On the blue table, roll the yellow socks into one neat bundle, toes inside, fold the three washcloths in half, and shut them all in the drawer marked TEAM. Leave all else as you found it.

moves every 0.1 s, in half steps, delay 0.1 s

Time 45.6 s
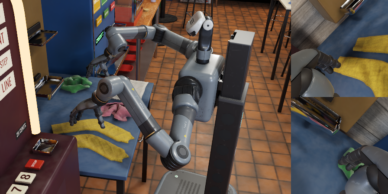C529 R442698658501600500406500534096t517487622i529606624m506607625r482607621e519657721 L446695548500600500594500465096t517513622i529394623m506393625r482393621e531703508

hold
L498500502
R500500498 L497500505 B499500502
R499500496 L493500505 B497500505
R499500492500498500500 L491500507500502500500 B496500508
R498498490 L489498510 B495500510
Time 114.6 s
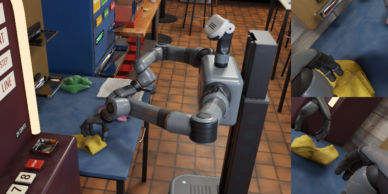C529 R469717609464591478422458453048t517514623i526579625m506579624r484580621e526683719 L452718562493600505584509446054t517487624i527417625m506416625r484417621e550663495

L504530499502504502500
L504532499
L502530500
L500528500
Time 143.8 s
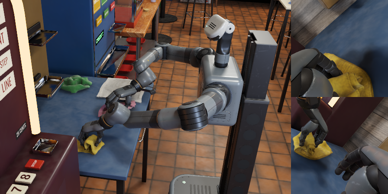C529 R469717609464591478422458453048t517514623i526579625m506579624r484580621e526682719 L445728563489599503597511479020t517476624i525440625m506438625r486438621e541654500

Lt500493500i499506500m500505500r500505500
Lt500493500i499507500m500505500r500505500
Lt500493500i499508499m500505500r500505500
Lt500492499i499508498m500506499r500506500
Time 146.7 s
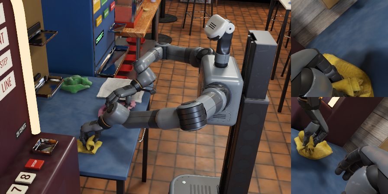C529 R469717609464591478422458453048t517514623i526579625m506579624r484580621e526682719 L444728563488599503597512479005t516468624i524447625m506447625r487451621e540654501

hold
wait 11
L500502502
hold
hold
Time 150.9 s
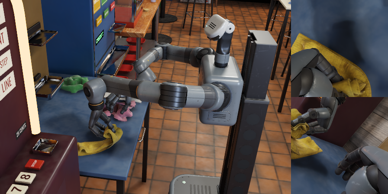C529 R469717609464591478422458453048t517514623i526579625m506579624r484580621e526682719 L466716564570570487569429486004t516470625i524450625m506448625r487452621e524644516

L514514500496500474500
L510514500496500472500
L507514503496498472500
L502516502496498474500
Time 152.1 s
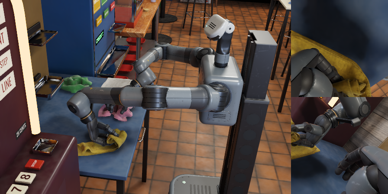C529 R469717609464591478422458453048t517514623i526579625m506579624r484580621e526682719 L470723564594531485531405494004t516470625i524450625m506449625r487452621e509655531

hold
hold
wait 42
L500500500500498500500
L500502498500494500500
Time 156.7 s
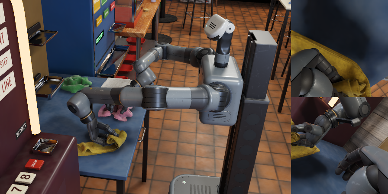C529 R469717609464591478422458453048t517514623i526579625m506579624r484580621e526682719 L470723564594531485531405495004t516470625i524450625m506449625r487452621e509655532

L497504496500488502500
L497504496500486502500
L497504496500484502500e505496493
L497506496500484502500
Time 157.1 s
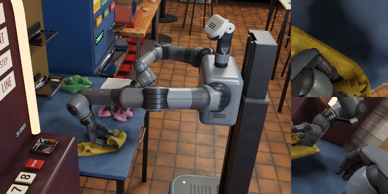C529 R469717609464591478422458453048t517514623i526579625m506579624r484580621e526682719 L470724564594533495533405498004t516470625i524450625m506449625r487452621e510655530

L497504496500488502500
L498504498500492502500
hold
L500500500500498500500
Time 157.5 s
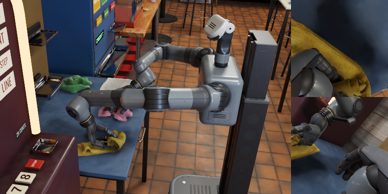C529 R469717609464591478422458453048t517514623i526579625m506579624r484580621e526682719 L469725564594534501534406500004t515470625i524450625m506449625r487452621e510655529

hold
hold
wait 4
L502496500t506461483i498520490m500510494
L504492499t504472490i499509496m500503497r500494501
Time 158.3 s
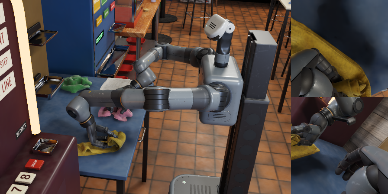C529 R469717609464591478422458453048t517514623i526579625m506579624r484580621e526682719 L469725564594534501534406500004t515470625i524450625m506449625r487452621e511655528

L504490499t502491497i501493500m500492499r499490500
L504490501t501502499i501486501m500486500r499486500
L504490501t501504499i501488499m500487500r499491499
L504490499t501506499i501487498m500490500r499491500
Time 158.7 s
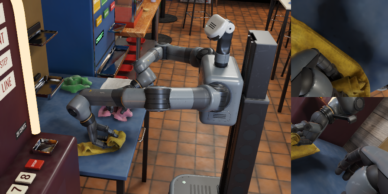C529 R469717609464591478422458453048t517514623i526579625m506579624r484580621e526682719 L470724564594534501534406500010t516468624i524442625m506441624r487443621e511654528

Li501493499m500496500
Lt500501500i500498500m500501500
Lm500502500
Lt500493499i500501499r500502500
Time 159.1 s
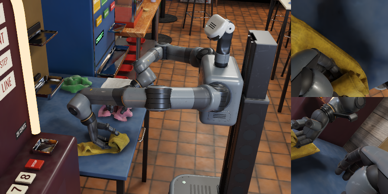C529 R469717609464591478422458453048t517514623i526579625m506579624r484580621e526682719 L470722564594534501534406500024t517473623i525432624m506433625r486434621e512653527

Lt501485497i500505499m500503499r500503500
Lt500501500i500501500m500501500r500499500
Lt500505501m500499500
Lm500499501
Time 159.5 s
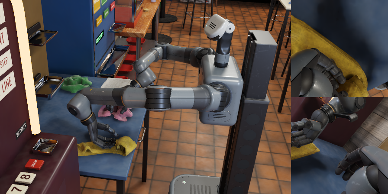C529 R469717609464591478422458453048t517514623i526579625m506579624r484580621e526682719 L470722564594534501534406500012t517464622i525435624m506435624r486436621e512653527

hold
hold
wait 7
L494498501500500502500
L486498500501500504500
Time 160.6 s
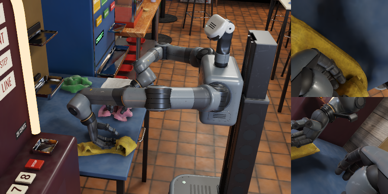C529 R469717609464591478422458453048t517514623i526579625m506579624r484580621e526682719 L470722564594534501534406500021t517472623i525434624m506434625r486433621e512653527

L478498500499500504500
L472498500499500506500
L469498499501500508500
L471496498500500510500
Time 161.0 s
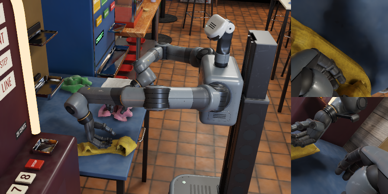C529 R469717609464591478422458453048t517514623i526579625m506579624r484580621e526682719 L465722564593538502538407500021t517472623i525434624m506434625r486433621e510654530

L475492498499500516500e503484504
L480486499500500524500e514474488
L484480501500500526500
L488480500500500524500
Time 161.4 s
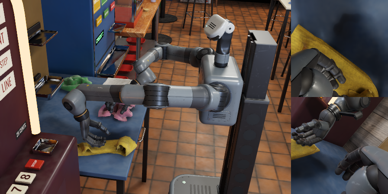C529 R469717609464591478422458453048t517514623i526579625m506579624r484580621e526682719 L460721564588548501548412500021t517472623i525434624m506434625r486433621e511652530

L492484499499500518500
L496486501500500514500
hold
L500498500500500502500
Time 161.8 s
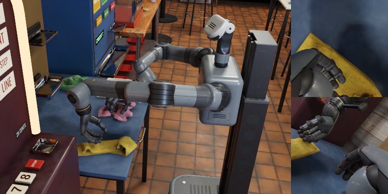C529 R469717609464591478422458453048t517514623i526579625m506579624r484580621e526682719 L458718564579561501561421500021t517472623i525434624m506434625r486433621e515648525

hold
L500500500
hold
hold
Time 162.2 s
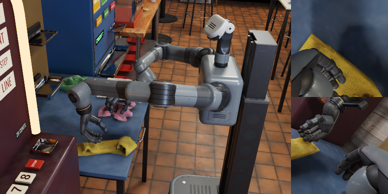C529 R469717609464591478422458453048t517514623i526579625m506579624r484580621e526682719 L458718564579561501561421500021t517472623i525434624m506434625r486433621e515648525

Re500496500 L500500500e498492502
R500502500e502492500 Le496488503
Re502490500 L500502500e496484501
Re502488500 Le496484501
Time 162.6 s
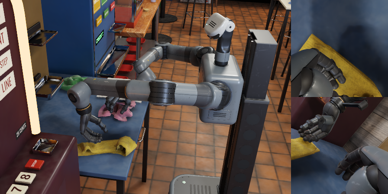C529 R469717609464591478422458453048t517514623i526579625m506579624r484580621e526681719 L457718564579561501561421500021t517472623i525434624m506434625r486433621e515645525

Re502486500 Le494480501
Re504484499 Le494478501
Re504482497 Le494476501
Re504482497 Le492476503
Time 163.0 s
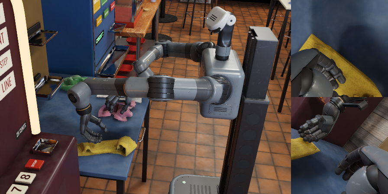C529 R469717609464591478422458453048t517514623i526579625m506579624r484580621e527677718 L458718564579561502561421500021t517472623i525434624m506434625r486433621e513641526

Re506484497 L500500498e492476503
Re506482497 L500500498498500500500e492476503
Re506480497 Le492474503
Re506482497 Le493476505
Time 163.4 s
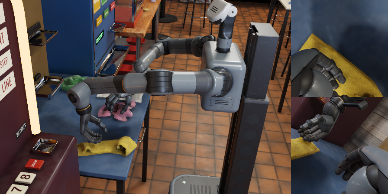C529 R469717609464591477422458453048t517514623i526579625m506579624r484580621e528674718 L457718564579561501561421500021t517472623i525434624m506434625r486433621e512637526

Re506484497 Le495478505
Re506486497 L500500500e494480503
Re504486497 Le496484503
R500500500e504490497 L500498500e496486503
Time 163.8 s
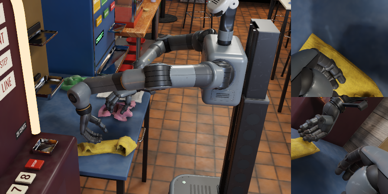C529 R469718609464591477422458453048t517514623i526579625m506579624r484580621e529670717 L457718564579561501561421500021t517472623i525434624m506434625r486433621e510631528

Re502492500 Le498490502
hold
R500498502
hold
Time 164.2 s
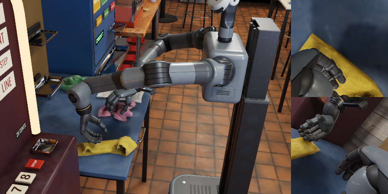C529 R469718609464591477422458453048t517514623i526579625m506579624r484580621e529669717 L458718564579561501561421501021t517472623i525434624m506434625r486433621e510630528

hold
L500498500
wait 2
Rt513506501i501509500m500503501
Rt539526495i503528496m500518503r499510501
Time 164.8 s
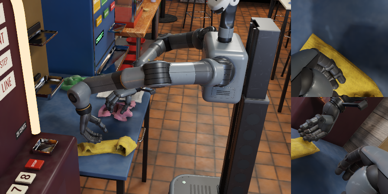C529 R469717609464591477422458453049t519515624i527581625m506580624r484580621e529669717 L457718564579561501561421501021t517472623i525434624m506434625r486433621e510630528

Rt553548480i505550483m500541499r497528499
Rt541565462i505548477m500558486r496546490
Rt505567455i503530482m500554476r495549480
Ri502513489r497534481
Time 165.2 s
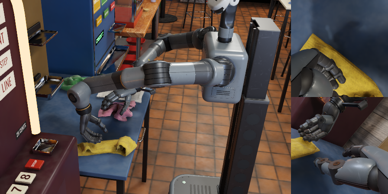C529 R469717609464591477422458453040t576579590i532634605m506638615r480624614e529669717 L457718564579561501561421501021t517472623i525434624m506434625r486433621e510630528

Rt489520486i501507494
Rt493503500i500496504m500498502r500504497
Rt496488509i496466522m500460521r502481512
Rt487474512i493433527m500412509r506436516
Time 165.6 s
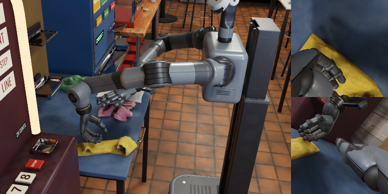C529 R469717609464591477422458453022t561597579i532630609m506641612r479636605e529669717 L457718564579561501561421501021t517472623i525434624m506434625r486433621e510630528

Rt477461508i492421516m500403473r508407485
Rt467457498i494441502m500435456r506423452
Rt473467494i497471497m500476459r502462450
Rt484481496m500498485
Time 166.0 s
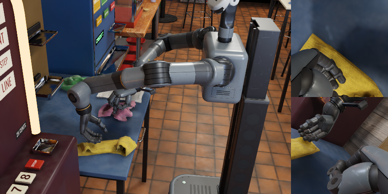C529 R469717609464591477422458453000t535553587i523546623m506545582r487541575e529669717 L457718564579561501561421501021t517472623i525434624m506434625r486433621e510630528

Rt490494495i500502501m500499493r500500492
Rt491496497i500505501 Lt500503500i500498500m500498499r500498500
R500498498500496502500t491497495i500504501r500500499 L502496500501502506500t500508500i501492500m500492499r499492500
R497496494500492502500t491496496i501507503 L506490499500504510500t500513500i501487500m500487499r499489500
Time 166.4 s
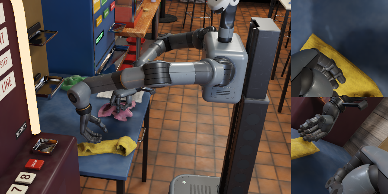C529 R469717609464591477423458452000t535548586i523536619m506544575r487541567e529668717 L458717564578563501563422500026t517475623i525432624m506432624r485431621e510629527

R497494492500486502500t492497495i501511505 L510484498501504516500t500517500i502483500m500484500r499485500
R496494490498482502500t495498498i500504502 L512482498501504522500t500518500i502482500m500482500r498483500
R494494489498478502500t499499498 L516480497500506528500t500519500i502482500m500481500r498483500
R494492487497476505500t497500498 L518478499501506530500t500514500i501487500m500486500r499485500
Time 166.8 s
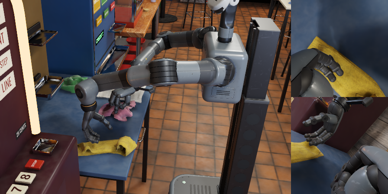C529 R468716607466590473429456445000t527543582i524548624m506544575r487540567e528666717 L459715563569572499572431498062t517492624i527413624m506414624r484414621e515625522

R494494489497476505500 L520482499501506530500t500509500m500492500
R496494488496476503500 L522484499501508530500e548476460
R496494488496476503500i500499500 L524490496500508528500
R496498488499476504500 L526494496502508528500
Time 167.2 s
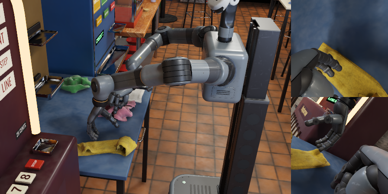C529 R467715604469588465441453434000t524543581i524548624m506544575r487540567e526659717 L463711563550586496586450493084t517504624i528403624m506403624r483403621e525619513

R498502488498478502500 L526498496505508530500
R498500486498480500500 L528498496505508530500
R498500488498482500500 L530500495505510530500
R498498490496484501500 L532502495505510530500
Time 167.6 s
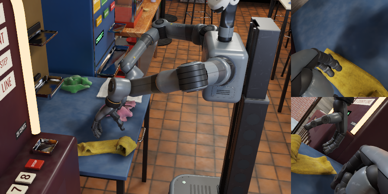C529 R467715601473587459453451426000t524544581i523547624m506544575r487540567e521648713 L468711562529596497595471487085t517504624i528403624m506403624r483402621e537620504

R498500490496484501500 L534504495506510527500
R498502490498482500500 L534504495506512527500
R496502490498482502500 L536506494505512530500
R498502490498484502500 L537508492505510530500
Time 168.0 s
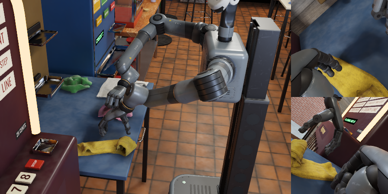C529 R466715599478586454463449422000t524544581i523547624m506544575r487540567e517640707 L474711561507600500597493478085t517504624i528403624m506403624r483402621e551623497

R499504492498484500500 L536508494504510526500
R497504494498486500500 L534508497504510524500
R497502494500488500500 L526508496503508520500
R499502496500492500500 L520508497502506514500
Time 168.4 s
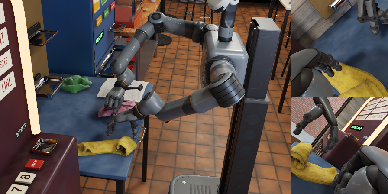C529 R466716597483585450473447419000t524544581i523547624m506544575r487540567e515636701 L481713560488599504595513472085t517504624i528403624m506403624r483402621e564625493

R500502498500496500500 L510504498
L504502499
hold
hold
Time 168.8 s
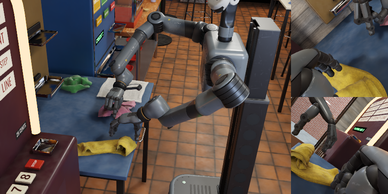C529 R466716597484585450475448419000t524544581i524547624m506544575r487540567e514635699 L482713560483598505594517470085t517504624i528403624m506403624r483402621e567625493

L500504500
L498512502
L499520504500500498500
L499524506
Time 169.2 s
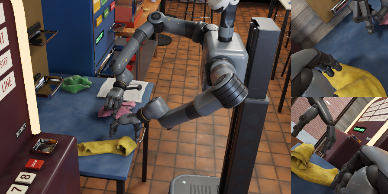C529 R466716597484585450475448419000t524544581i524547624m506544575r487540567e514635699 L482715560484599505594517470085t517504624i528403624m506403624r483402621e566625493

L499530504500500498500
L499532504500500498500
L500532502498500498500
L500532500498500498500
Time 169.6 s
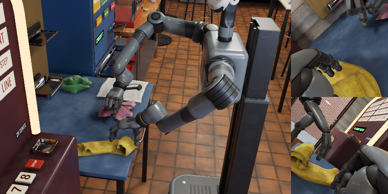C529 R466716597484585450475448419000t524544581i524547624m506544575r487540567e514635699 L482723561485599504594515470085t517504624i528403624m506403624r483402621e558627494

L500530500500500498500
L502528502
L502522500
L502514500
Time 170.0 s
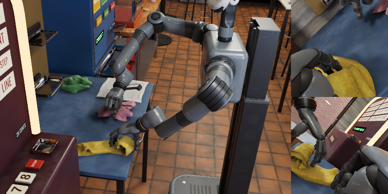C529 R466716597484585450475448419000t524544581i524547624m506544575r487540567e514635699 L482728561486599504594514470085t517504624i528403624m506403624r483402621e555629494

L500506498
L500502500
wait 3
Lt500498500i500504500m500503500r500502500
Lt500495500i499506500m500505500r500504500
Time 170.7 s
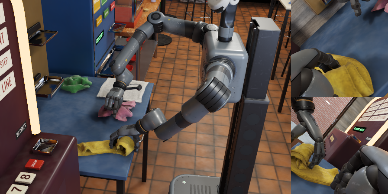C529 R466716597484585450475448419000t524544581i523547624m506544575r487540567e514635699 L482729561486599504594515470084t517504624i528404624m506403624r483403621e554630494

L498500500i499506500m500505500
Lt500496500i499506500m500505500r500504500
L498500502500500502500t500496500i499506500m500505500r500504500
Lt500496500i499506500m500505500r500504500
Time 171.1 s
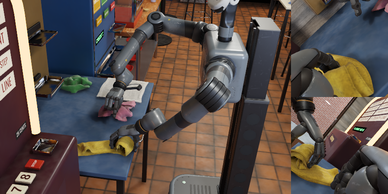C529 R466716597484585450475448419000t524544581i523547624m506544575r487540567e514635699 L482730561486599505594515470072t517499624i527411624m506409624r483407621e553630494

L498500500t500496500i499506500m500505500r500504500
L498500500500500502500t500496500i499506500m500505500r500504500
L498500500t500496500i499505500m500505500r500504500
L498500500500500502500t500496500i500505500m500505500r500504500
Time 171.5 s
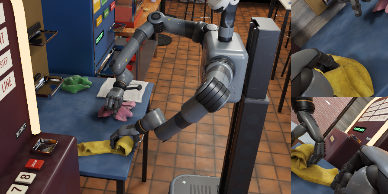C529 R466716597484585450475448419000t524544581i524547624m506544575r487540567e514635699 L481729561485599505594516471062t517495624i527418624m506415624r484412621e553630494

Lt500496500i500505500m500505500r500505500
L498502500501500504500t501500500i500505500m500505500r500505500
Lt501500500i500505500m500505500r500505500
L496502501t500499500i500505500m500505500r500505500
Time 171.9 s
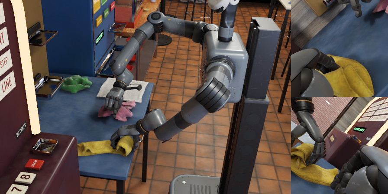C529 R466716597484585450475448419000t524544581i524547624m506544575r487540567e514635699 L481729561483598505594518471057t517496623i526424625m506421624r484417621e553631494

R500500500 L496502501501500504500t500499500i500505500m500505500r500505500
Li500504500m500505500r500505500
L498504498503500504500i500504500m500505500r500505500
L498504498503500504500i500504500m500505500r500505500
